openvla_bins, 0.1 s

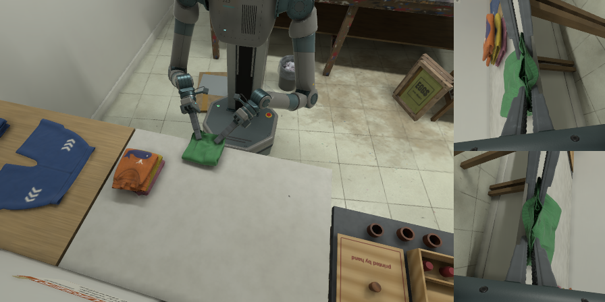R -123 -62 1051, 27 96 -8, -15 -4 -99, 8. L -39 -44 1038, -71 70 7, 14 4 99, 9. Base. Camera 875, -2 -52 -85

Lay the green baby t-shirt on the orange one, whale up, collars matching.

128 127 125 131 129 127 8 128 127 125 132 129 130 13 128 128 128
